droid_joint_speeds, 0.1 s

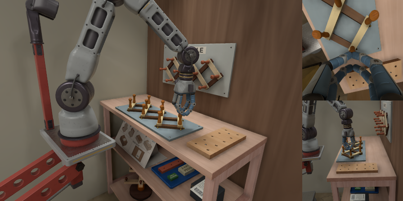R joints 38 17 117 1 46 -15, 660 -282 107, 1 1 -100, 91 -40 0, 0, tips 19 -8 146, 18 5 146, -18 7 146, -18 -6 146. Torso joints 375. Base. Camera 18 -700 371, 69 67 -28, 70 -71 2

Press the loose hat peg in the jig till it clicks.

[0.00, -0.05, -0.05, 0.00, 0.10, 0.00, 0.52, 0.000, -0.116, -0.007, 0.000, 0.134, -0.008, 0.000, 0.133, -0.005, 0.000, -0.129, -0.005, 0.001, 0.000, 0.000, 0.00]
